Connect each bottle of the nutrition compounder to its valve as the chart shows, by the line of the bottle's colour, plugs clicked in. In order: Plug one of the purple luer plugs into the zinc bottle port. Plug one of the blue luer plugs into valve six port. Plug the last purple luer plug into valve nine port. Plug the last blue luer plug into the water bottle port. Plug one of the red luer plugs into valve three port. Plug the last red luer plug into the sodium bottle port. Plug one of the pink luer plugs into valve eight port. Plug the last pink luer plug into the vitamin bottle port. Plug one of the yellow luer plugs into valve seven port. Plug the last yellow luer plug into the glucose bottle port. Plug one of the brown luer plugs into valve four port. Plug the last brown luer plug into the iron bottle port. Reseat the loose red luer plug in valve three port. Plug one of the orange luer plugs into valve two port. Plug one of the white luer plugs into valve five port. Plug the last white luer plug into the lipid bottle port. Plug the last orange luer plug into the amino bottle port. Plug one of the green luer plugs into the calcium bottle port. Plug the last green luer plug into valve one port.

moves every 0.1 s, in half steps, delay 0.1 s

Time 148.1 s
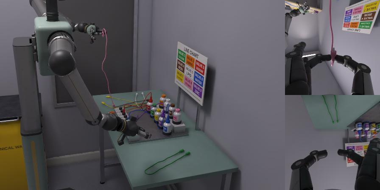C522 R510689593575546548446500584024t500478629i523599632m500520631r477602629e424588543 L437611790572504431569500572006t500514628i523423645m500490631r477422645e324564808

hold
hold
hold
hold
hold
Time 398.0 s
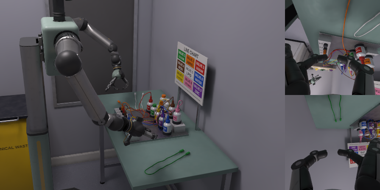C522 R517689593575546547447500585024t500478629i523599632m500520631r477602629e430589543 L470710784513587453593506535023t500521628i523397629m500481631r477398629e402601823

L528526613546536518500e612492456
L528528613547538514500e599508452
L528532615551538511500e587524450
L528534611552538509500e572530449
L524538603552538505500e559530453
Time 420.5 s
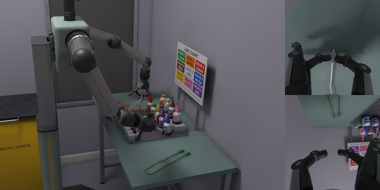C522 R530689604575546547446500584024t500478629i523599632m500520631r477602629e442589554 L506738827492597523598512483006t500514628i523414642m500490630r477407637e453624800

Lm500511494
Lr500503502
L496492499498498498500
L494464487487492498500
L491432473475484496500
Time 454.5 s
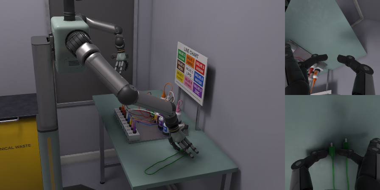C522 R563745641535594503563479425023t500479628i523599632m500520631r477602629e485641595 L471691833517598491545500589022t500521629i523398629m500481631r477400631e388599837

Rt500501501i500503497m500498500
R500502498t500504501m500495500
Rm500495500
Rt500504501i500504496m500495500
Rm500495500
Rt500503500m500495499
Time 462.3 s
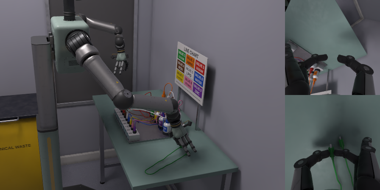C522 R564738640532595502547486413007t500485629i523585642m500510630r477587641e480648596 L472692833517598491545500589022t500521629i523398629m500481631r477400631e389598837

hold
R495488497501490504500
R494468491498472513500
R494450487495456519500t500509495m500488494r500501499
R494442487494448521500
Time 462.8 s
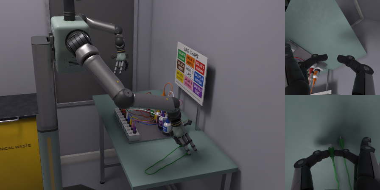C522 R563733640526596505560488421007t500485629i523584643m500510630r477587641e483644596 L472691833517598491545500589022t500521629i523398629m500481631r477400631e389598837

R492440487492446522500t500510493m500486491r500500499
R488436488490444522500t500512492m500483489r500497501
R484440493487442520500t500513491m500481487r500496502e551444526
R485442497485442517500t500515490m500478485r500494503e549434522
R484446499484442513500t500516488m500476482r500494503e540436517 L498498498
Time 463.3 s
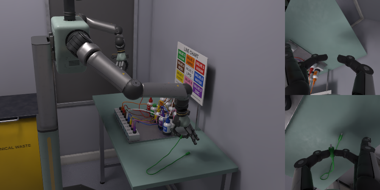C522 R560718637506600504593496464007t500486629i523584643m500510630r477584642e495630600 L472692833517598491545500589022t500521629i523398629m500481631r477400631e389599837

R481450505485440509500e535432512
R479454508487440504500t500516489m500476484r500496502e525436504
R475456508486440502500t500515490m500479486r500497501e518444501
R474458513488440500500t500512493i500503498m500484491r500495502e514450500
R476458516487440498500t500509494m500488493r500497501e512446500
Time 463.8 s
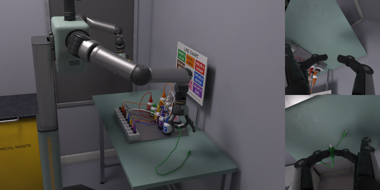C522 R555706639502600493599499515006t500486629i523584643m500510631r477578645e499617599 L472692833517598491545500589022t500521629i523398629m500481631r477400631e389599837

R476460516489442496500t500510494m500486493r500499500e510444498
R474460517491440495500t500509494i500504498m500487493r500501500e505442493
R472462515491440495500t500511493m500485491r500502499e503440493
R473462517491440493500t500512492m500482489e501438494
R473462519492440491500t500514491m500480487e497440492 Le504498499
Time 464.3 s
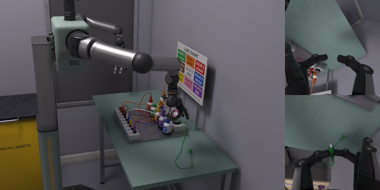C522 R549695643513598486575500567006t500486629i523586642m500510631r477577646e500601596 L472692833517598491545500589022t500521629i523398629m500481631r477400631e389599837

R475462521494442491500t500515489m500478484e492456487
R474464523494440489500t500517488m500476482e489476484
R475466529496440489500t500517487m500474481e486484480
R474470535498440486500t500516488i500499500m500476483
R473476541497442484500t500517488
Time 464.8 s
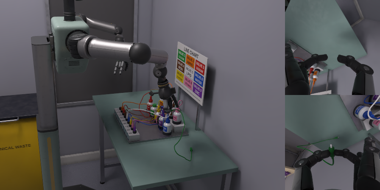C522 R542685651531595494520500598006t500486629i523588641m500510631r477577645e496590590 L472692833517598491545500589022t500521629i523398629m500481631r477400631e389599837

R472478550499442484500t500517487i500499501m500474481
R474480557503442483500t500516488i500496502m500476483
R474484559505442483500t500517488m500475482
R474484559507442483500t500517487i500499500m500475481
R474484561509440482500t500516488i500498501m500477483
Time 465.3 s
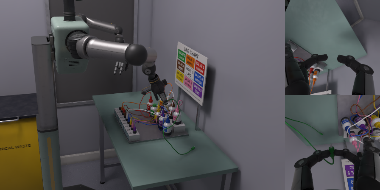C522 R536680665543589514471500596006t500486629i523584643m500510631r477577645e493591585 L472692833517598491545500589022t500521629i523398629m500481631r477400631e389599837

R472484562509442484500t500514490i500497501m500479486
R473484564511442484500t500516488m500477483
R475486565516440485500t500517487i500497501m500475481
R476490573518440487500i500497501
R476494585520444488500
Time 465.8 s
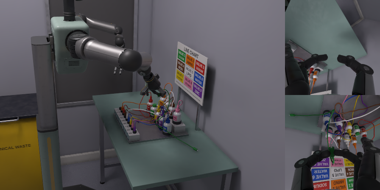C522 R528675686538578549421500561006t500486629i523580644m500510631r477577645e487597578 L472692833517598491545500589022t500521629i523398629m500481631r477400631e389599837

R480502597521452490500e530514533
R484512604521462492500
R487520612521470492500
R489524610519476495500
R489526610520478497500
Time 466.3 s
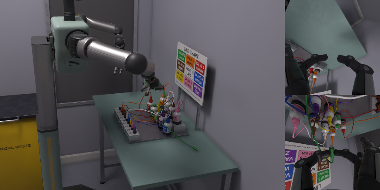C522 R524677711522566572404500529006t500486629i523578645m500510631r477577645e496602589 L472692833517598491545500589022t500521629i523398629m500481631r477400631e389598837

R490528607518482497500e539544586
R494540603516488497500e534546591
R498556592510492498500
R505576566506496499500
R513596538506500499500
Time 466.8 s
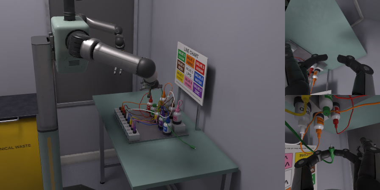C522 R522689743512554584401500514006t500486629i523578645m500510631r477577645e506617615 L472692833517598491545500589022t500521629i523398629m500481631r477400631e389598837

R515600514
R511586504e491550540
R504558501502500500500e493534532
R500524500
R498506498t500516488m500476483
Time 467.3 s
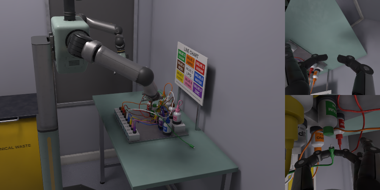C522 R525710747512551585401500514006t500486629i523578645m500510631r477577645e503629623 L472692833517598491545500589022t500521629i523398629m500481631r477400631e389598837

Rt500513491i500497501m500481488r500498501
Rt500509494i500496502m500487493r500497502
Ri500498501m500488493r500498501
Rr500501500
R501498496i500502499
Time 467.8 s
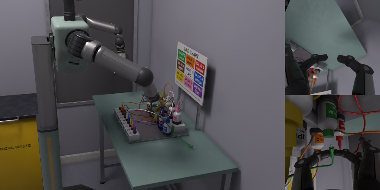C522 R525710747512551585401500514006t500486629i523575646m500510631r477575646e503629624 L472692833517598491545500589022t500521629i523398629m500481631r477400631e389598837

hold
R499498496
hold
hold
R503506504506500499500
R505514507512502500500
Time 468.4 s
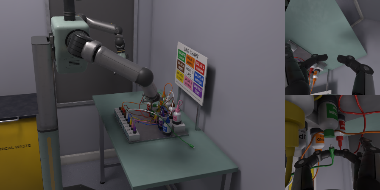C522 R525710747512551585401500514006t500486629i523577645m500510631r477577646e503629623 L472692833517598491545500589022t500521629i523398629m500481631r477400631e389598837

R503518506510500500500t500509495m500486491
R500518502506500499500
R500514500
R500512498
R499506494
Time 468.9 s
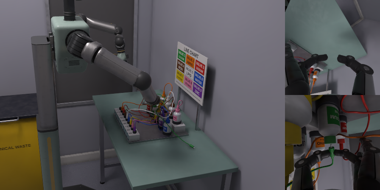C522 R526715749513545588401499515006t500486629i523577645m500510631r477577646e501635626 L472692833517598491545500589022t500521629i523398629m500481631r477400631e389598837

R498506490t500511494m500483490
R498506488t500512493m500481488
R498506486t500514491m500479485
R497506484496500501500t500515490m500476483
R498504486494500501500t500517488m500474480
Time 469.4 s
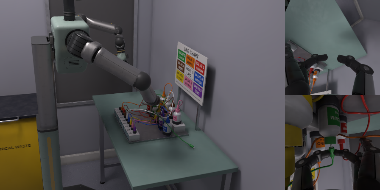C522 R526715748513545588401500515006t500486629i523577645m500510631r477577646e501635625 L472692833517598491545500589022t500521629i523398629m500481631r477400631e389598837

R498504486494500501500t500518488m500473479
R497504482494500501500
R497504480492500501500
R497506480492500501500
Rt500519486m500472477
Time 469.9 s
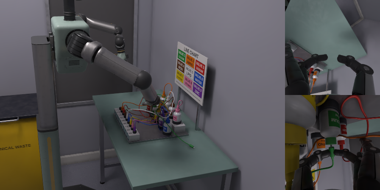C522 R526715747513550586401500515006t500486630i523577645m500510632r477577646e502633624 L471692834517598491545500589022t500521629i523398629m500481631r477400631e389598838

hold
hold
hold
hold
hold
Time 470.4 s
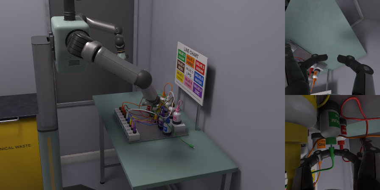C522 R526715747513550586401500515006t500486630i523577645m500510632r477577646e502633624 L472692833517598491545500589022t500521629i523398629m500481631r477400631e389598838

hold
R497508482
R497508480
hold
R495508483
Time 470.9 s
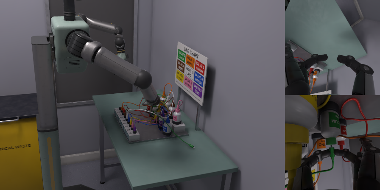C522 R526715746513550586401500515006t500486630i523577645m500510633r477577646e502633624 L472692833517598491545500589022t500521629i523398629m500481631r477400631e389598837

hold
hold
hold
hold
R497508482
